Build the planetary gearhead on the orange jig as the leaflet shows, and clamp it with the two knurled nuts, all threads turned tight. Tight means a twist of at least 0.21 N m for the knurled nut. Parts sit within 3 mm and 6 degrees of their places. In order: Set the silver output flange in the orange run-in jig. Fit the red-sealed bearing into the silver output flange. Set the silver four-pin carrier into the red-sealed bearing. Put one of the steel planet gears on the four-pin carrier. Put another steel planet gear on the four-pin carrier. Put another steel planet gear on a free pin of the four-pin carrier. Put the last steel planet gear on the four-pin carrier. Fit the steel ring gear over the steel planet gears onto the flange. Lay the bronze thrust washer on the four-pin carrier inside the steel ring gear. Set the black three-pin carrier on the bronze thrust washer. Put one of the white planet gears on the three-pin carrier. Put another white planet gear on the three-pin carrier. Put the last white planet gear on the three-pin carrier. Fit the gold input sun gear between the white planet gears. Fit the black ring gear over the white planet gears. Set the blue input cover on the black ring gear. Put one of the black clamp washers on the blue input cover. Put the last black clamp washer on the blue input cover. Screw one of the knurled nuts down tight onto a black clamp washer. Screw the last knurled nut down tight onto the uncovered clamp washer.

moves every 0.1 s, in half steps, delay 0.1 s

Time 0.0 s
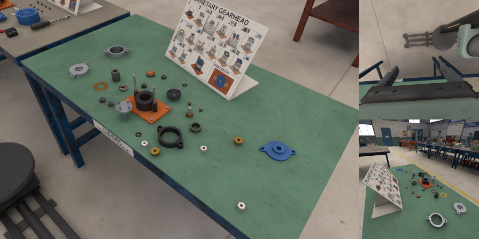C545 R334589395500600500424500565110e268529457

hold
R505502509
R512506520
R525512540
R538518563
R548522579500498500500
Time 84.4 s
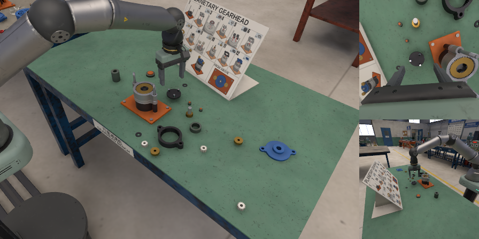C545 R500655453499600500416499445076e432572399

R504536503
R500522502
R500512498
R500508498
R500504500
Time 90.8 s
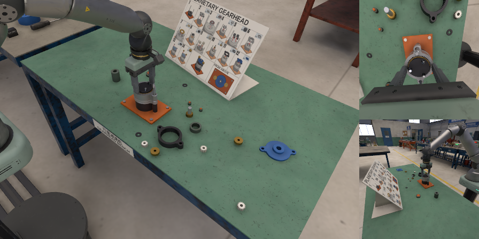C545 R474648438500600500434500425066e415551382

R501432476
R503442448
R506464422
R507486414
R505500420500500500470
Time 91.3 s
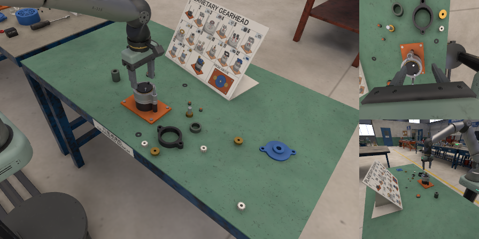C545 R475635422500600500434500425066e405544375

R504508442
R503508460
R504512458
R504520442e496504471
R506536428e501508464
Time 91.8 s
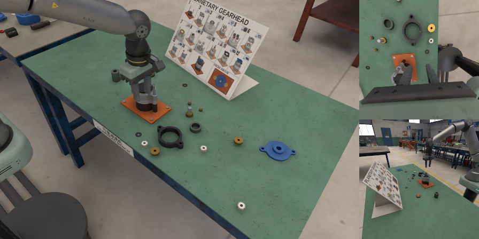C545 R476637409500600500434500425036e403543370

R504552422
R503570432
R503582446
R504578468
R502564484
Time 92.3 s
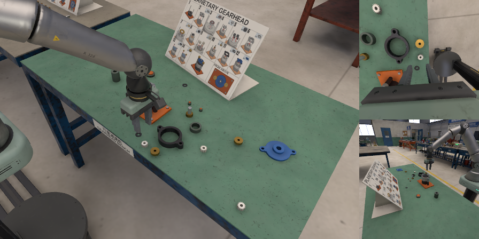C545 R477657391500600500434500425036e408549361

R501542496
R498526498
R500514500
R500508500
hold
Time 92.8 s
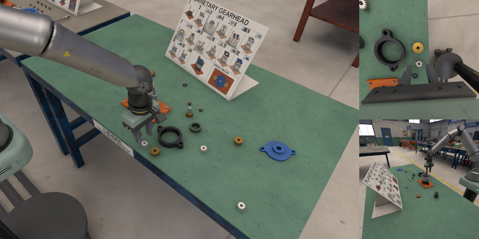C545 R477664391500600500434500425036e411551360

hold
hold
R500508500
R500518500
R500526500
R500528500
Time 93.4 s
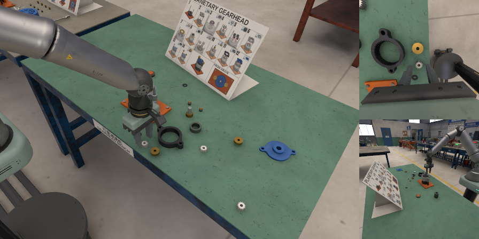C545 R477668391500600500434500425036e413553360

R500526498
R500520498
R500510500
hold
hold
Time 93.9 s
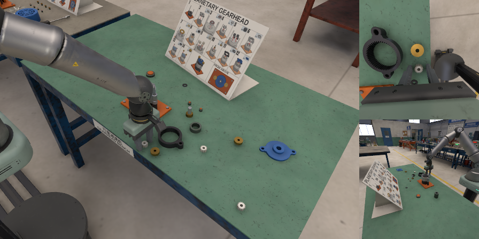C545 R477672390500600500434500425036e415555360

R500500500500500500471
hold
hold
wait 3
R502486502
R501470506
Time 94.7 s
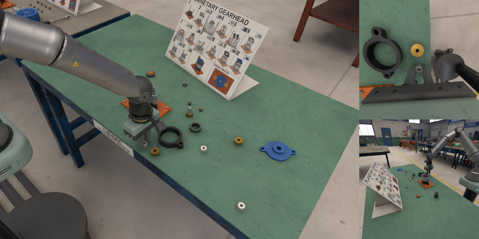C545 R477672390500600500434500425018e415555360

R499450522
R499434540
R498428558
R497430570e484480526
R498432576
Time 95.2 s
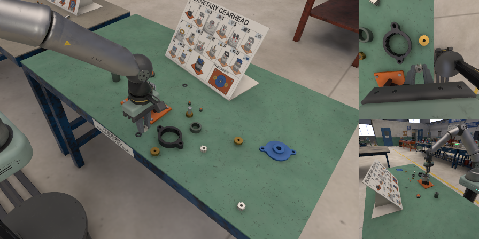C545 R477658399500600500434500425018e410549365

R498432576
R498436578
R498440578
R498456578
R496476574
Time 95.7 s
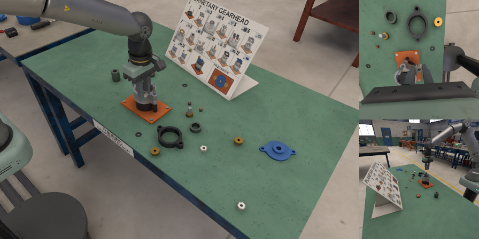C545 R476638422500600500434500425018e408545376

R497506554
R500528532
R502530514
R499522504
R498514500
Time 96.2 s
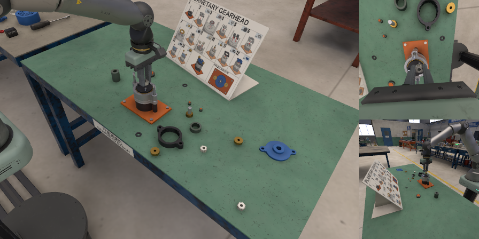C545 R476641433500600500434500425018e412548380

R500508500
hold
hold
hold
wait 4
R500506500
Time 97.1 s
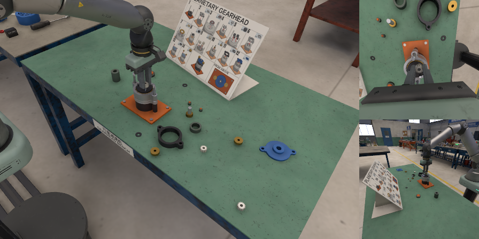C545 R476643433500600500434500425018e412548380

R500512500
R500514500
R500512500
R500512500
R502512500
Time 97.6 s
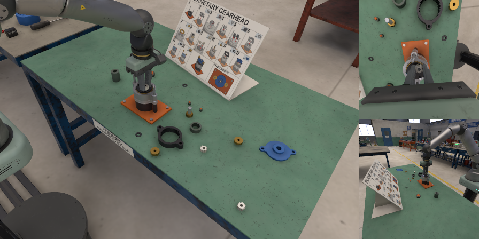C545 R476646433500600500434500425018e413549380

R500512500
R500510500
R500506500
hold
hold
R500502500500500500510
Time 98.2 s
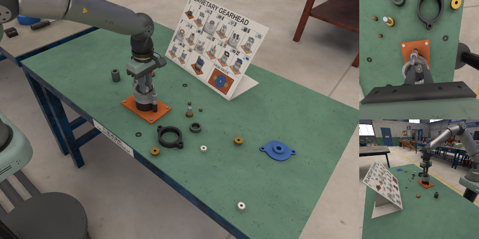C545 R476648433500600500434500425018e414550380

R500502500500500500507
hold
hold
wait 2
R500484500
R500464500
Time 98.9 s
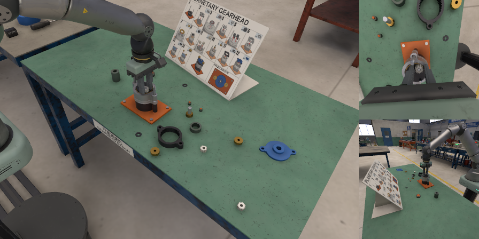C545 R476648433500600500434500425025e414549380

R505436495
R516418486
R532426470
R548452456e511510479
R564488442
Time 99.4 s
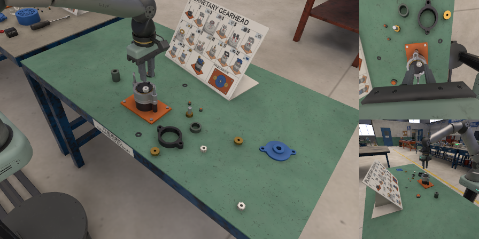C545 R481630428500600500434500424025e411547377

R574518431500500500511
R578532428
R578536428
R576538429
R576538431
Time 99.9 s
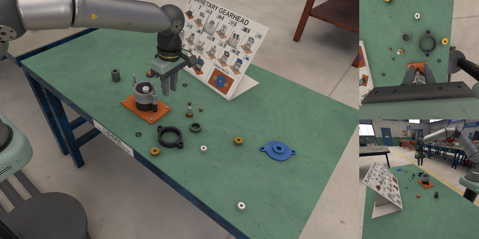C545 R501636409500600500435500424026e423559371

R576542431
R572548433
R567560438
R560568445
R544572459
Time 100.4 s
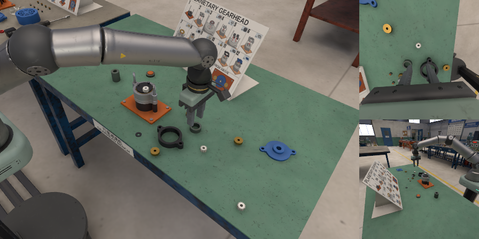C545 R521650391500600500434500424036e436578368

R527568477e525554491
R513550490
R504532497
R500516500
R500508500
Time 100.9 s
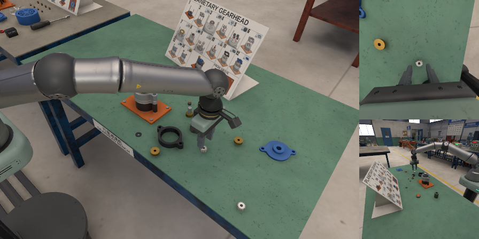C545 R526664386500600500434500424036e440587367

hold
hold
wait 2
R500508502
R500518502
R500526500
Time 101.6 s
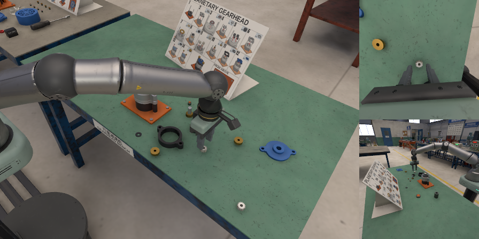C545 R526665386500600500434500424036e440587367

R500530500
R498528500
R500520500
R500510498
hold
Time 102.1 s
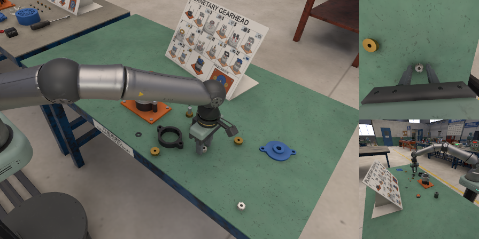C545 R526672386500600500434500425036e441590367

hold
R500498500500500500471
hold
hold
hold
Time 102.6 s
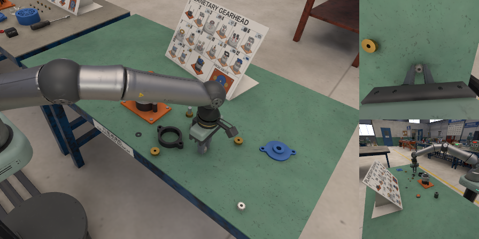C545 R526672386500600500434500424018e441590367

hold
hold
R500486502
R497468504
R486444516
R474428529
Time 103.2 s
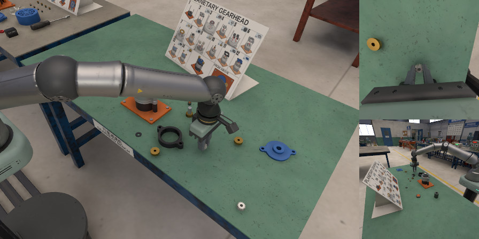C545 R525665388500600500434500425018e439585367

R460424545
R450432558
R443442567
R440448571
R438454574e465450518
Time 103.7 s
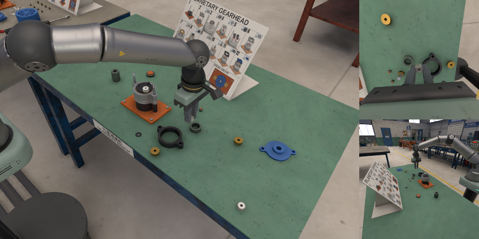C545 R511647404501600500434500424018e429567371

R436458574e465454518
R436462572e467456522
R436462574
R435466576
R433470578
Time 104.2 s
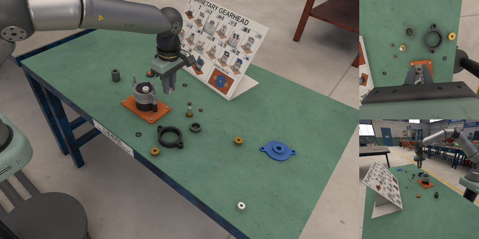C545 R493636425501600500434500425018e419555377

R433482578
R436496574
R450520558
R469538536
R486536516
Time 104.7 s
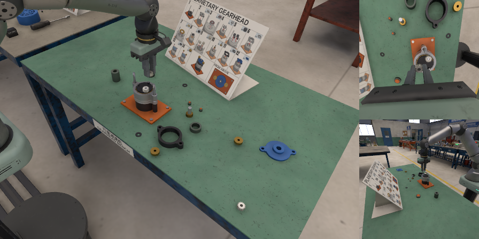C545 R479639442500600500434500424018e415550385

R495526507
R500516502
R500508500
R500502498
hold
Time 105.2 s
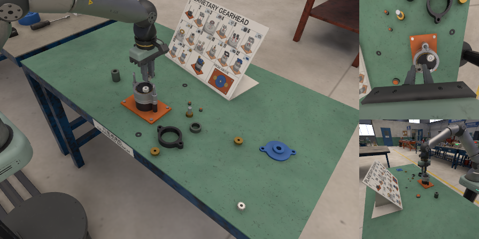C545 R478642443500600500434500424018e416551385

hold
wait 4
R500506500
R500512500
R500514500
R500512502
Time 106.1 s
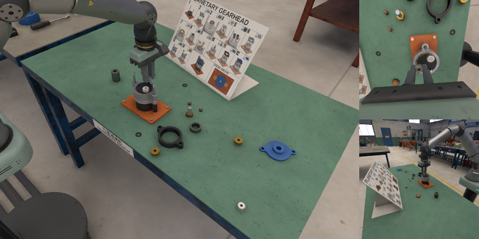C545 R478644443500600500434500424018e417552385

R500512502
R500512500
R500512500
R500510500
R500506500
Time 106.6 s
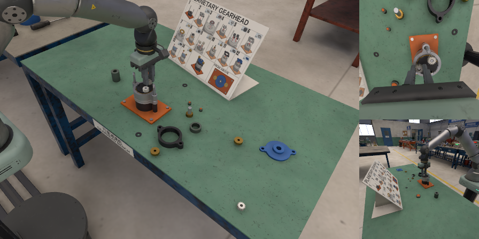C545 R478647443500600500434500424018e418553386

hold
hold
R500502498500500500510
R500502498500500500507
hold
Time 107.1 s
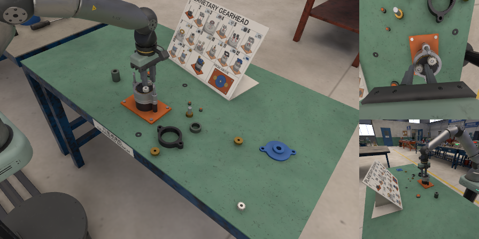C545 R478648442500600500434500424025e418553386

hold
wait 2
R500486500e499500494
R500470498
R510450485
R523440467498500500500
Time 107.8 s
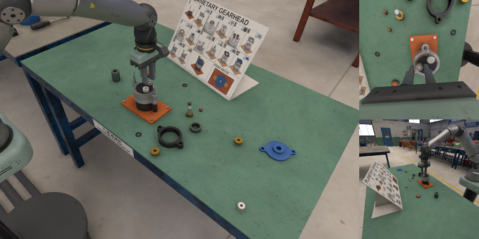C545 R479642441500600500434500424025e416551384

R538450443496500497500
R551470422495500493500
R558488411493500491500
R559502409491500491500
R558510411491500491500
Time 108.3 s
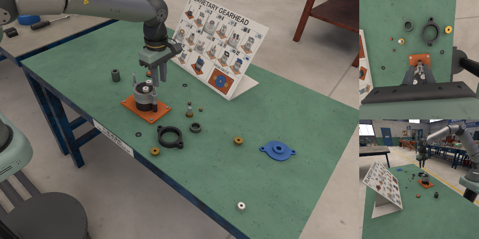C545 R492635420506600494434500424025e415551378

R558514411493500491500
R558516411493500491500e516518470
R558516411491500489511e518520470
R558516411491500489500
R558516411491500491500
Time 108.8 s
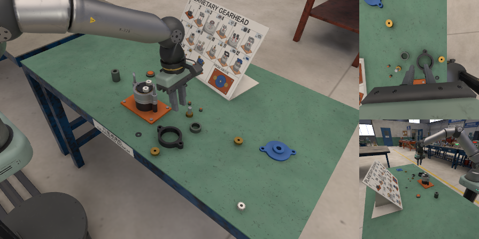C545 R508639395515598487434500424036e419556370

R558516411491500491500
R558516411491500489500
R558516411491500489500
R558516413491500491500
R558516411491500491500
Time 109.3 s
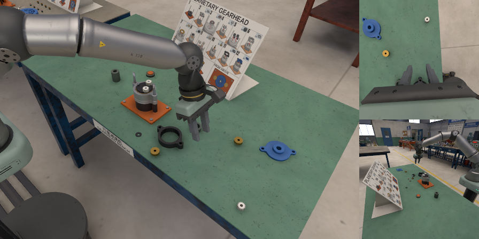C545 R523643373523595480435500424036e424562365

R558520413491500489500
R558526413491500489500
R558532417493500489500
R557540421493500491500e533566476
R554548429493500493500
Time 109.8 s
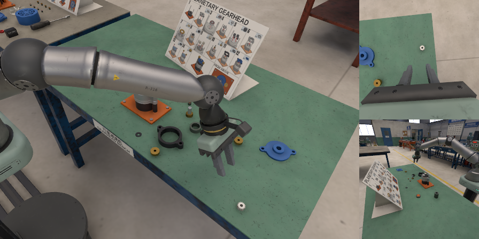C545 R540651347531591473434500425036e433579358

R544552445
R531548466
R521536483
R511524491
R504512497
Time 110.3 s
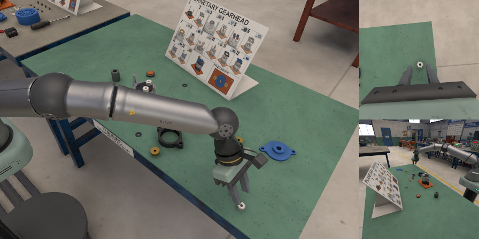C545 R548662338533590471434500425036e440593357

R504506499
R502504500
hold
hold
hold
R500510498
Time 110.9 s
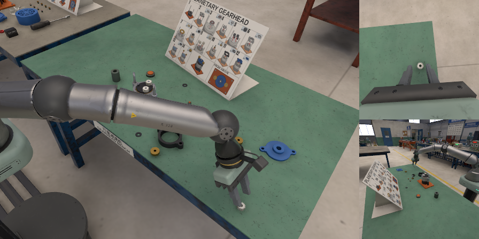C545 R548663337533590471434500424036e440594357

R501518494
R503526492
R503528492
R505526493
R505520493
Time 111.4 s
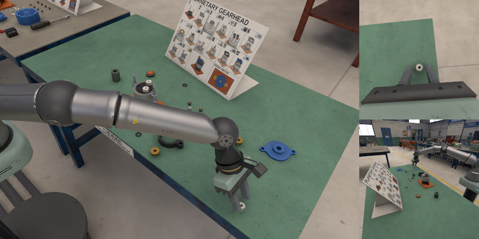C545 R549669336533590471434500424036e441599357

R504510497
hold
hold
R500500500500502500471
hold
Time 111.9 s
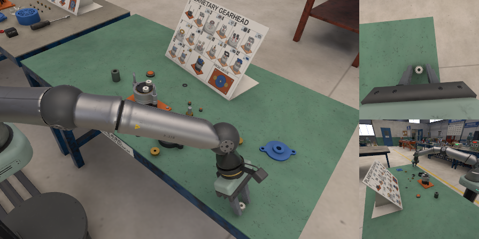C545 R549671335533590471434500425034e442600357

R500500502500500500500
hold
hold
hold
R498486500
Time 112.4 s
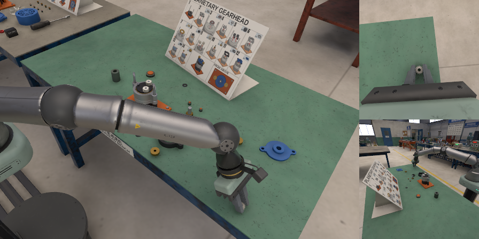C545 R549671335533590471434500425018e442600357

R496466503
R485442520
R471428538
R454430556500502500500
R444444571500504500500
